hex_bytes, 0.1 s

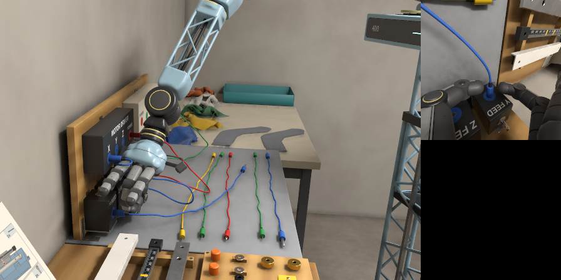R -176 478 930, -24 80 -56, -6 -59 -81, 25, tips 0 -25 158, 30 124 157, 0 23 160, -30 129 153. Base. Camera 529, 1 30 95, 100 -4 0

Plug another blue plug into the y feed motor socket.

8B180A79A88B7997E2D908008008008008008008008008008008008007FE800803
